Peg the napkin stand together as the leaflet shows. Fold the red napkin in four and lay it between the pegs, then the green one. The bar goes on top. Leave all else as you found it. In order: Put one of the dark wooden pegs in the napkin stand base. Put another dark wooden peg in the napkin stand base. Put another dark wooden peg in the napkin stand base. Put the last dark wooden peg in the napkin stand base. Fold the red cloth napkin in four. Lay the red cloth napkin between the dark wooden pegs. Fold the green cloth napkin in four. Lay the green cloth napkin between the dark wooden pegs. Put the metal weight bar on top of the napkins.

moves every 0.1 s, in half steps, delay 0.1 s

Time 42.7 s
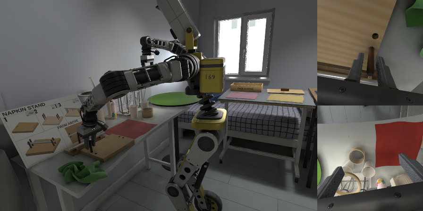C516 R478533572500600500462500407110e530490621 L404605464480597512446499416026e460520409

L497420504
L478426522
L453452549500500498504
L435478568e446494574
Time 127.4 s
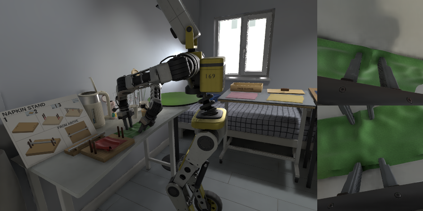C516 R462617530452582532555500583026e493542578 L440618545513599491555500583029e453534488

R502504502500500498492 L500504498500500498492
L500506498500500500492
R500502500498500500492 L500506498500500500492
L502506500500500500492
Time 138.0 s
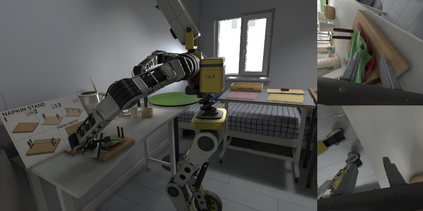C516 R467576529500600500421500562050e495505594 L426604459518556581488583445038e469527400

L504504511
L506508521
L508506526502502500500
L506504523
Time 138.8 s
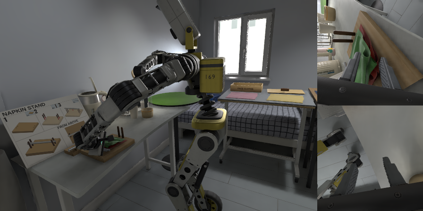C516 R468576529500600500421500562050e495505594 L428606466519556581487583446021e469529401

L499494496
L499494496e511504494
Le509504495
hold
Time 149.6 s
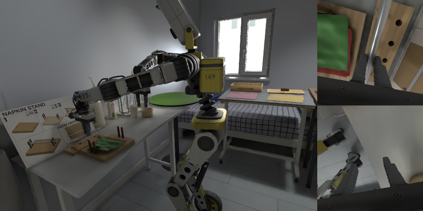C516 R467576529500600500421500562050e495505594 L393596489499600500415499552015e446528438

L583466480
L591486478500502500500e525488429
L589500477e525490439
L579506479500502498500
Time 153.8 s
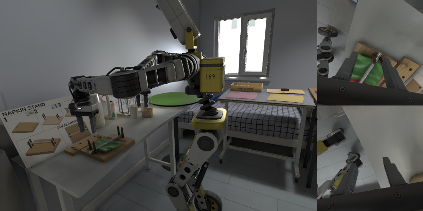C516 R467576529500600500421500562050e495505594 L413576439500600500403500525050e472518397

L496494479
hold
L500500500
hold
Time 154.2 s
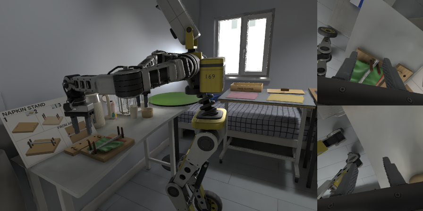C516 R467576529500600500421500562050e495505594 L412575435500600500403500523050e473518396

hold
hold
hold
hold
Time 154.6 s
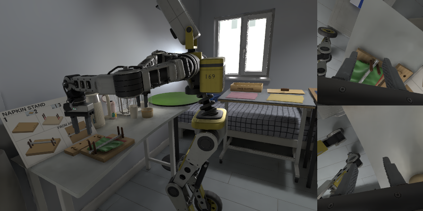C516 R467576529500600500421500562050e495505594 L412575435500600500403500523050e473518396

hold
hold
hold
hold
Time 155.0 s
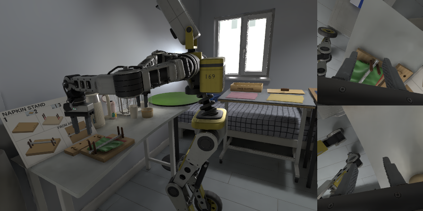C516 R467576529500600500421500562050e495505594 L412575435500600500403500523050e473518396

done
